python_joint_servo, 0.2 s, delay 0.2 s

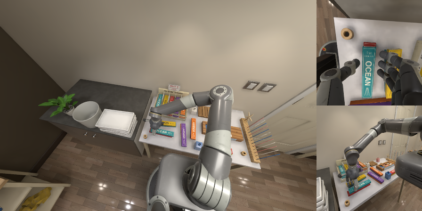R joints 14 77 62 120 -113 67 86, 407 290 67, 3 4 -100, 100 0 3, 52, tips 0 -39 176, 30 36 178, 0 36 178, -30 36 179. Torso joints 889. Base. Camera 13 174 950, 59 14 -80, 22 -97 0
arm.servo_j([0.245, 1.336, 1.081, 2.100, -1.977, 1.172, 1.508])
arm.gripper.move(0.052)
arm.move_thumb(0.000, -0.039, 0.176)
arm.move_index(0.030, 0.036, 0.178)
arm.move_middle(0.000, 0.036, 0.178)
arm.move_ring(-0.030, 0.036, 0.179)
torso.move(0.889)
base.move(0.000, 0.000, 0.000)

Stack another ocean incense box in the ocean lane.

arm.servo_j([0.234, 1.379, 1.051, 2.078, -2.020, 1.162, 1.521])
arm.gripper.move(0.042)
arm.move_thumb(0.000, -0.034, 0.176)
arm.move_index(0.030, 0.032, 0.178)
arm.move_middle(0.000, 0.031, 0.178)
arm.move_ring(-0.030, 0.030, 0.178)
